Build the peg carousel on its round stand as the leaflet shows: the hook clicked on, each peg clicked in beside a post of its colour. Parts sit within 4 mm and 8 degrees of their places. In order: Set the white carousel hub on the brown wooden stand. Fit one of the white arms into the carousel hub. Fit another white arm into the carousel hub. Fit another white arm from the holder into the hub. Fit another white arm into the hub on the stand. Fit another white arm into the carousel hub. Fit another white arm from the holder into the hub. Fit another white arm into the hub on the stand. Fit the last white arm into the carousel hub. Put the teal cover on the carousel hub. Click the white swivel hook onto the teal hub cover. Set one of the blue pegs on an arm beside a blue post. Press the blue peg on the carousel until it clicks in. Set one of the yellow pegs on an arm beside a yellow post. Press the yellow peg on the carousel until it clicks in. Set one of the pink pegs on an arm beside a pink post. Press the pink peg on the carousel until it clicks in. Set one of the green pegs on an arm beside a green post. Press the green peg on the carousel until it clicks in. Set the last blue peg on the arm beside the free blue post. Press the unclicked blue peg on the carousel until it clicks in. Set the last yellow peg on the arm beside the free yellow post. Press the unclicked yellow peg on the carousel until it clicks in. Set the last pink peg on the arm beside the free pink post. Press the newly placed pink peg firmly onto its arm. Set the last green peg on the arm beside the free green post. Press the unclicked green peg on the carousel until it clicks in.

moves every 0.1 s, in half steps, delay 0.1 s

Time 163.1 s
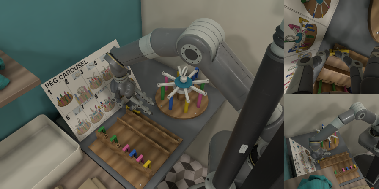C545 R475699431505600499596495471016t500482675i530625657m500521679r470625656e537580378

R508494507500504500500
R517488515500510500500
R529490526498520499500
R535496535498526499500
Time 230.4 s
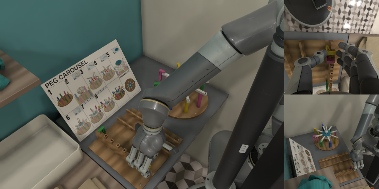C545 R499687351489599487437483425026t500475676i530529678m500525681r470530678e579551359

hold
hold
R499482497
R499456497500502500500
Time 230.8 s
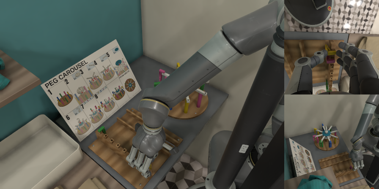C545 R499687351489599487437483425026t500476676i530529678m500525682r470530678e579551359

R498428499501512498500
R502406501502526497500
R507396508504550493500
R514396520505572491500
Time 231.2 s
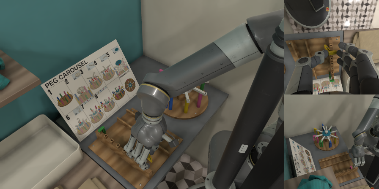C545 R499669351489599490426485435025t500478675i530529678m500527683r470530678e588548347

R529412542505584491500
R544432563507590492500
R556460579507586495500
R561484586506576497500e516506461
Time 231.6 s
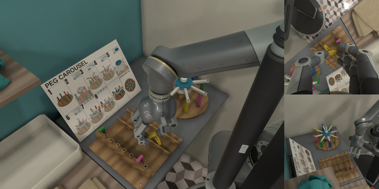C545 R507652362491600501401491491025t500478675i530529678m500527683r470530678e598548328

R563496590507570500500e516504481
R564500593509570501500e513502486
R565500591508568502500e506504485
R565500591509568505500e505502491
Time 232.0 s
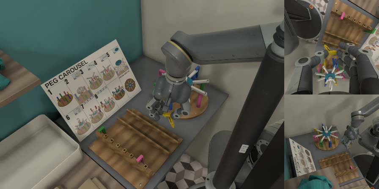C545 R521651382493599510410489543025t500478675i530529678m500527683r470530678e602549322

R565500591510568506500e506500501
R565500591510568506500e503498506
R565502591511566509500
R563504590512566512500
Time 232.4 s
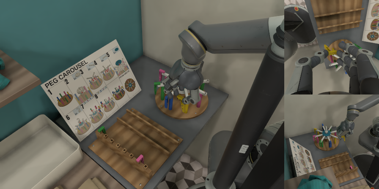C545 R535651402495598519444481581025t500478675i530529678m500527683r470530678e603549321

R556512579511566513500
R546526564509560512500
R526542538508540507500
R509552512505518503500
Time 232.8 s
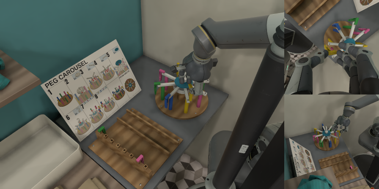C545 R546655417497596527488473595025t500478675i530529678m500527683r470530678e599549323

R502558501
R500556500
R500550500502500501500
R499542497
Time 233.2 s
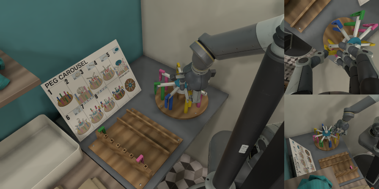C545 R546667418498596529492471595025t500478675i530529678m500527683r470530678e597548330

R499524497
hold
hold
hold
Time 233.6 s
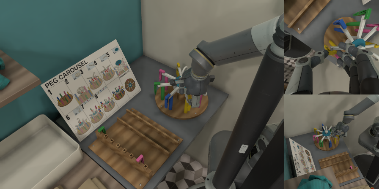C545 R546672418498596529492471595025t500478675i530529678m500527683r470530678e596548333

hold
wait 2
R500502500503502499500
R497504498509506501500
R492506493513510501500
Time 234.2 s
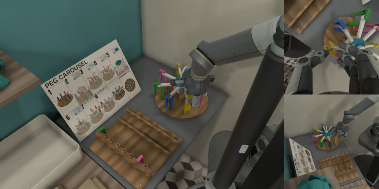C545 R546672418498595530493470595025t500478675i530529678m500527683r470530678e596548333

R495508493
R499508497503502499500
R502508501
R502508501
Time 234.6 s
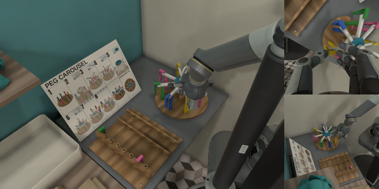C545 R545673417499593536497464593025t500478675i530529678m500527683r470530678e595548332

R502506501
R502506501
R503506499500496500500
R505506499500492500500
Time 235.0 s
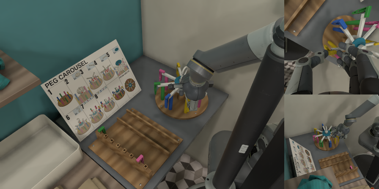C545 R546675417499593536497464593025t500478675i530529678m500527683r470530678e595548333

R506504501500492500500
hold
R500500500
hold
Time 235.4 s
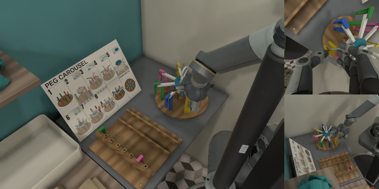C545 R547676417498593536493464593025t500478675i530529678m500527683r470530678e595548333

Rt500497501m500493498
Rt500499500m500497499
R500498500m500501500
Rt500500499i500502500m500503500r500502500
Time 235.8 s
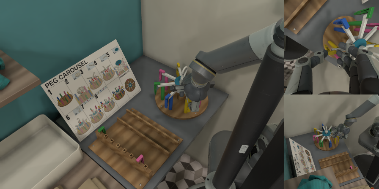C545 R547676417498593536493464593027t500476676i530529678m500526682r470530678e595548333

R500498500t500499500i500504500m500504500r500504500
R500484500t500497500i500505500m500504500r500505500
R501464503t500493500i500505500m500507498r500505500
R500464523491500499500t500493500i500501500m500505497r500501500
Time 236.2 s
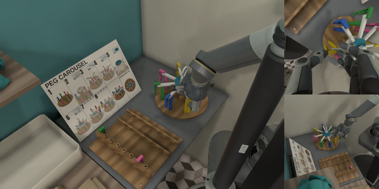C545 R546674417498593536493464593032t500475675i530533678m500530682r470533678e595548331

R497480549478498499500i500497500m500501497r500497500
R495498560475498499500i500496500m500498498r500495500
R497510549480500498500
R498514527489500498500t500499500m500498499
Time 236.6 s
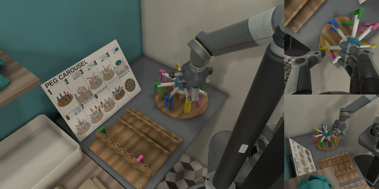C545 R546669426498597524492476597041t500468675i530532678m500533679r470533678e595547342

R500520516
R500520507
R501522505t500497502
R501524505
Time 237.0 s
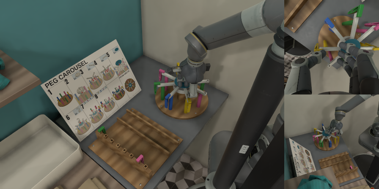C545 R546671430498598518491482598036t500471674i530531678m500531678r470530678e594548351

R502524504t500494503
Rt500493504
Rt500492504
Rt500491505
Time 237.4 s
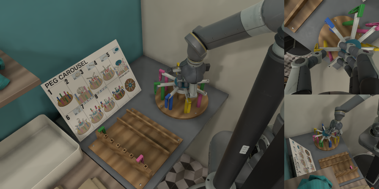C545 R546672430498599517491483598036t500472673i530531678m500531678r470530678e594548352

Rt500490505
Rt500489505
Rt500488505
R502524504i500499500m500499500r500499500
R501510503
R502490501t500488505i500499500
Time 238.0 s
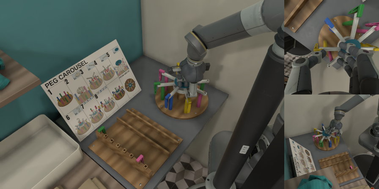C545 R545672430498599516491483598037t500471675i530531678m500531678r470530678e594548352

R494466487504482498500m500499500
R481442468500460496500t500494501
R462452446497444494500t500505498
R446482427495436493500t500508497
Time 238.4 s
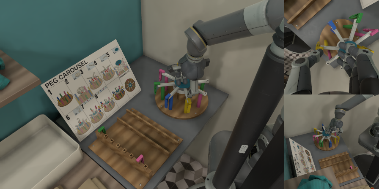C545 R544664427498599517477483596046t500460679i530530678m500530678r470530678e595548345

R437500417492434493500t500507497
R438500413491432495500
R438500413493432496500
R438500413494434499500
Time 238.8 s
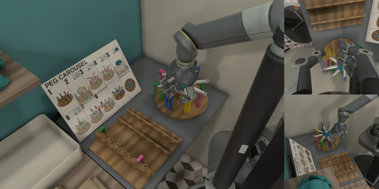C545 R531662410496599510432490573039t500467676i530530678m500530678r470530678e595548340

R437500414494434499500
R437500414493432500500
R438502413493432500500
R438502413494434503500
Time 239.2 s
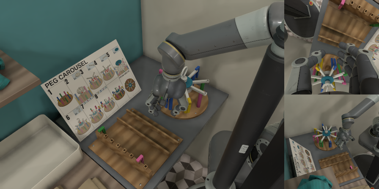C545 R517662390494600504405493530038t500468676i530530678m500530678r470530678e594548340

R437500414495434504500
R438500415494432506500
R438506415494430506500
R439514418495428509500
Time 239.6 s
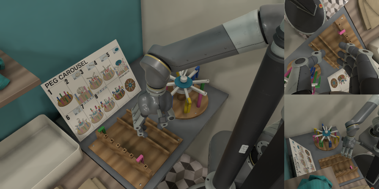C545 R503662371492600497403492479038t500468676i530530678m500530678r470530678e591548344

R453538438497428510500
R475564464496432511500
R489568487495452509500
R497552498499478506500
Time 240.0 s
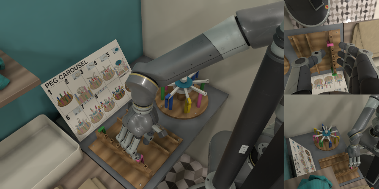C545 R493670357490599489429485432038t500468676i530530678m500530678r470530678e583550355

R501530498501492503500
hold
hold
hold
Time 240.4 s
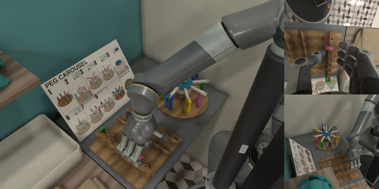C545 R492678356489599487437483424038t500468676i530530678m500530678r470530678e579551360

R502516501
R501532503
R501536503
R500530500
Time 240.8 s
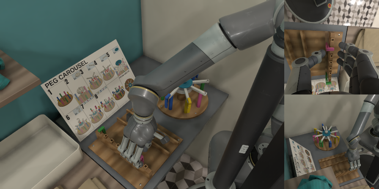C545 R492681357489599487437483424038t500468676i530530678m500530678r470530678e578552362

R500524500
R500518500
R500510500
hold
